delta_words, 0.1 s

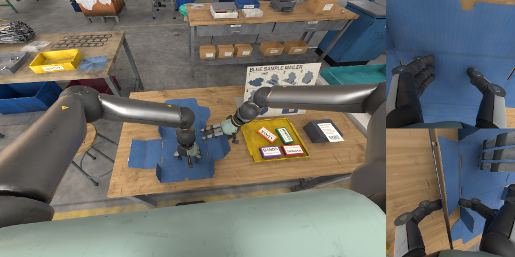R 133 641 368, -41 91 -4, -91 -41 -9, 28, tips 0 -24 129, 23 103 129, 0 22 131, -23 103 129. L -27 685 281, 1 100 0, -100 1 -10, 64, tips 0 43 145, 23 -40 147, 0 -39 147, -23 -40 147. Base. Head -6 56. Camera 1486, 0 83 56, 100 0 0

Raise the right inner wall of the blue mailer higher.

R left 29 up 18 near 1 tipaway 1 tipright 13 close 2t500502499m500500500 L left 1 down 9 tipleft 1 open 7t500498501i500494502m500491501r500493501 B500500500 E500500
